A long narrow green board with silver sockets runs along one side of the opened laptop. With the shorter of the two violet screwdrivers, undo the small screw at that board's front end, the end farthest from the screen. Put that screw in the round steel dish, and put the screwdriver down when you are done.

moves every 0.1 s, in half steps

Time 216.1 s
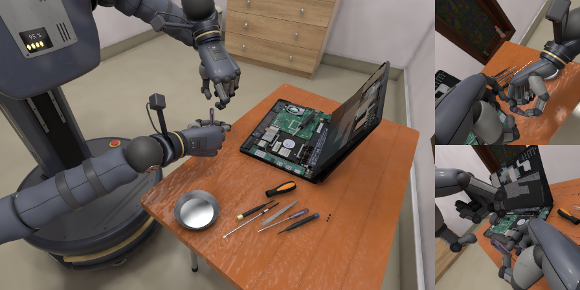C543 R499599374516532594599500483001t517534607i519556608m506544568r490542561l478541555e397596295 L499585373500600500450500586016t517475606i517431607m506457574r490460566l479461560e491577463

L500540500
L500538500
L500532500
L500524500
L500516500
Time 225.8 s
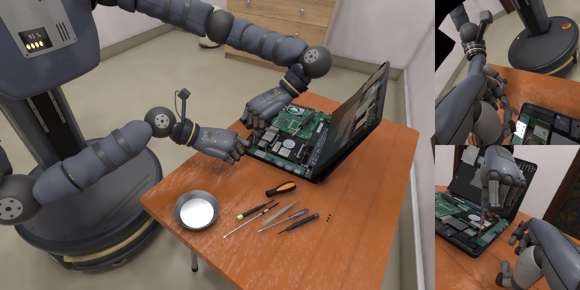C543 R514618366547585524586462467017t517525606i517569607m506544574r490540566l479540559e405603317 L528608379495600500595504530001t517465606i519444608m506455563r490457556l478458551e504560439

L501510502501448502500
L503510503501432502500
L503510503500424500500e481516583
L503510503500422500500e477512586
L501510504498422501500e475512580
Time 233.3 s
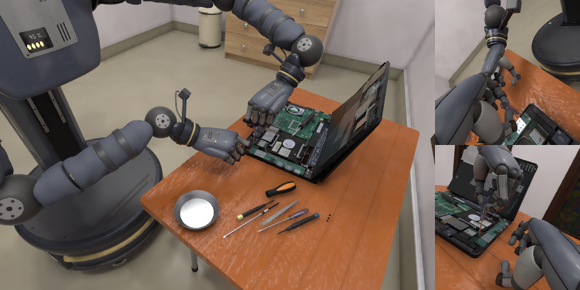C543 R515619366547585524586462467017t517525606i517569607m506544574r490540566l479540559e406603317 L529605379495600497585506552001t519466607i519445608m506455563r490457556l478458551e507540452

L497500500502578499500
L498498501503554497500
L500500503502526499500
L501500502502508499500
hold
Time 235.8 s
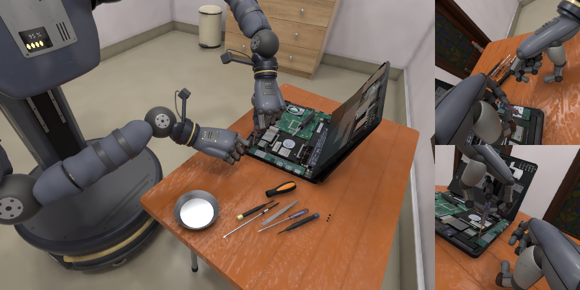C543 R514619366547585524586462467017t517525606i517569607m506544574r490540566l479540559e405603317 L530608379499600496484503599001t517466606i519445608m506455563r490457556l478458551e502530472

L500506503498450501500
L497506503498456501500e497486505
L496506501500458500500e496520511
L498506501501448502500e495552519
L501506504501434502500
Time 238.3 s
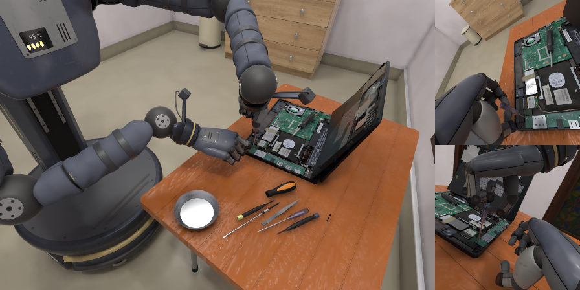C543 R515619366547585524586462467017t517525606i517569607m506544574r490540566l479540559e406603317 L529607380503600503483504402001t517466607i519445608m506455563r490457556l478458551e508542428

L500486500
L500486500
L498492501500512500500t504478486i505522482
L498498501500534500500e503486516
L500500503500562500500
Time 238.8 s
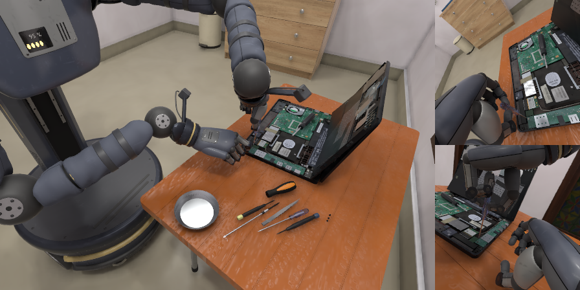C543 R515619366547585524586462467017t517525606i517569607m506544574r490540566l479540559e405603317 L529605380503600503465504406001t517466607i519445608m506455563r490457556l478458551e508539430

L501498502499586498500e505470547
L501500502500598500500
L503500500500602500500e500468572
L503500500500602500500
L502498499500602500500
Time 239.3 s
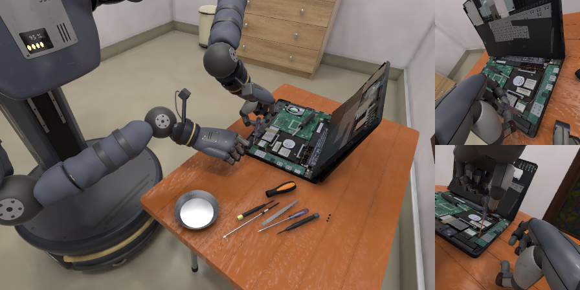C543 R514619366547585524586462467017t517525606i517569607m506544574r490540566l479540559e406603317 L530605380504600499404504473001t517466607i519445608m506455563r490457556l478458551e508532448

L503498497498602501500e481484593
Re500498500 L503500497498602501500
L502500499500600500500
L502500499499596498500
L502502499498586501500e480484548
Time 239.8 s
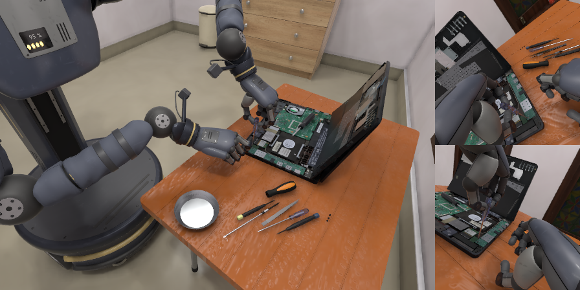C543 R514619366547585524586462467017t517525606i517569607m506544574r490540566l479540559e406603316 L529605380502600497422503563001t517466607i519445608m506455563r490457556l478458551e502528470

L504498499498566501500
L503498497498552501500
L502500499498548501500e499472496
L503498497500546500500
L503498497499544498500e502496493
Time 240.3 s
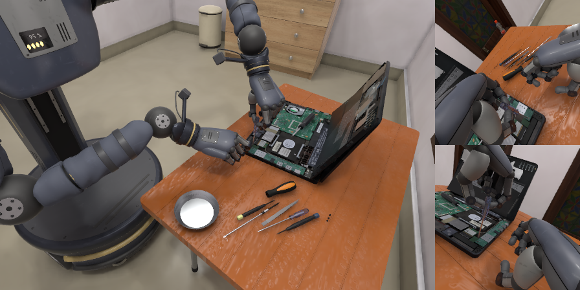C543 R514619366547585524586462467017t517525606i517569607m506544574r490540566l479540559e405603317 L530605379499600496461503592001t517466607i519445608m506455563r490457556l478458551e501521471

L500500497499542498500e501532507
L500500500500542500500
L498500501500544500500e501550507
Re500502500 L497500497500550500500e502560499
L499502498500566500500e506566482
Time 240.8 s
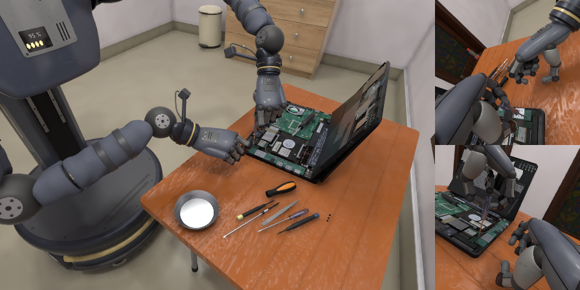C543 R514619366547585524586462467017t517525606i517569607m506544574r490540566l479540559e405603317 L530605379498600497505503600001t517466607i519445608m506455563r490457556l478458551e501532473

L497500497500584500500
L496500498500594500500
L496498498500600500500
L497500500500604500500e524512397
L497500500500602500500
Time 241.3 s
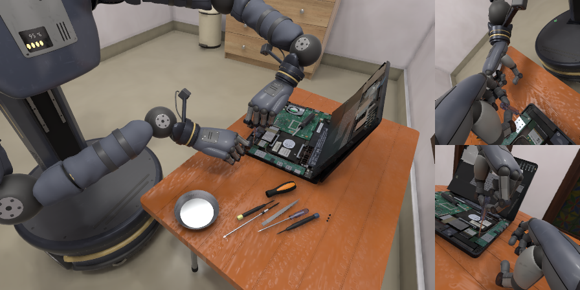C543 R514619366547585524586462467017t517525606i517569607m506544574r490540566l479540559e405603317 L529605379495600499582505557001t517466607i519445608m506455563r490457556l478458551e507542453

L497498500502584499500
L497498500502562499500
L500498500502534499500e502490462
L501498502502512499500
hold
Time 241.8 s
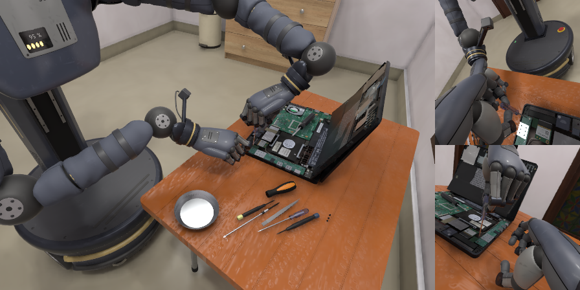C543 R514619366547585524586462467017t517525606i517569607m506544574r490540566l479540559e406603317 L528605379495600501598505521001t517466607i519445608m506455563r490457556l478458551e508542439

hold
hold
L500506500t505478486i505522483
L500512500
L500512500
L500510500
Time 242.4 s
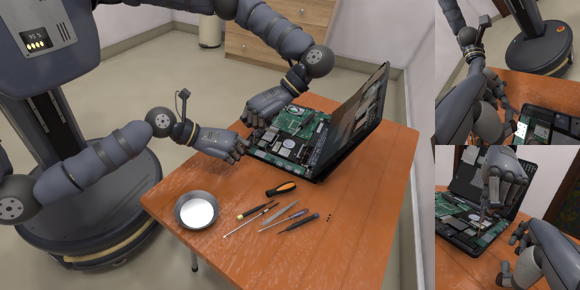C543 R515619366547585524586462467017t517525606i517569607m506544574r490540566l479540559e406603317 L528607379495600501598504521001t519466607i519445608m506455563r490457556l478458551e508543438

L500508500
L500508500500498500500
L500506500500484500500
L500506500500466500500
L501506502500448500500
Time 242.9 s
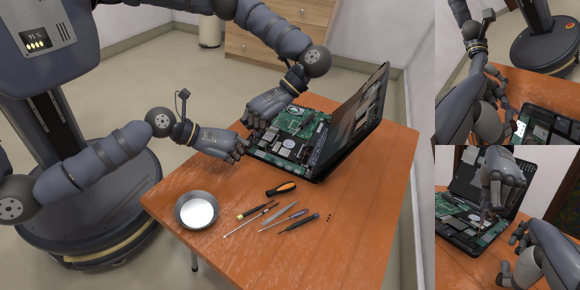C543 R514619366547585524586462467017t517525606i517569607m506544574r490540566l479540559e405603317 L528608379496600501594504534001t519466607i519445608m506455563r490457556l478458551e508544442

L503504500500432500500e495498569
L501504502498424501500
L501504502498424501500
L503504503500424500500e481488578
L501504502500422500500
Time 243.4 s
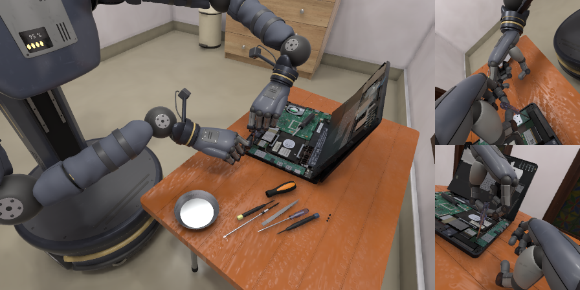C543 R514619366547585524586462467017t517525606i517569607m506544574r490540566l479540559e405603317 L529608378496600498552504585001t519466607i519445608m506455563r490457556l478458551e505542462

L501504502498422501500
L501504502497426500500
L501500502499432498500e486470537
L498496501500440500500e494456521
L498498501500444500500
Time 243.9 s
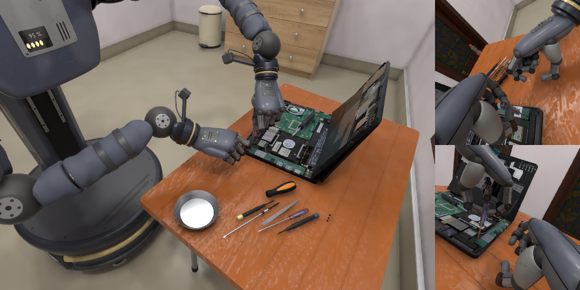C543 R515619366547585524586462467017t517525606i517569607m506544574r490540566l479540559e405603317 L530608379498600496488504599001t519466607i519445609m506455563r490457556l478458551e501535474

L500500500500448500500e498466504
L500498500498450501500
L500498500500450500500
L500502503500444500500
L501500502500438500500
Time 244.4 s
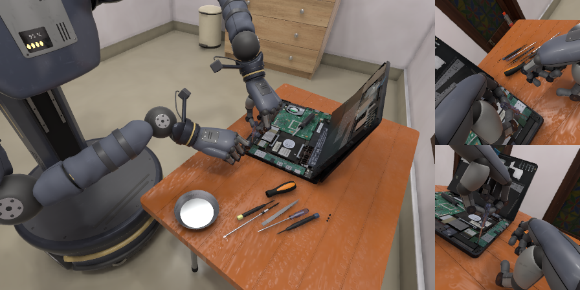C543 R514619366547585524586462467017t517525606i517569607m506544574r490540566l479540559e405603317 L529609379500600496442504582001t519466607i519445609m506455563r490457556l478458551e500532475

L503498500499430498500
L503498500499426498500t502477486e513520469
L501500502500424500500
L500500500502424499500e523510443
L500500500502424499500
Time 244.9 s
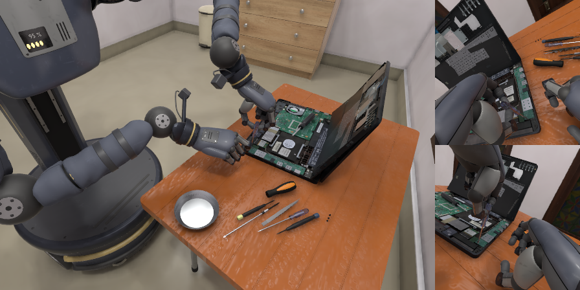C543 R514619366547585524586462467017t517525606i517569607m506544574r490540566l479540559e405603317 L530608380503600496404504526001t519466607i519445609m506455563r490457556l478458551e504537466

L500500500502424499500
L500500500500424500500
L500500500501424502500e513516427
L498502501503424500500
L498500501503424500500
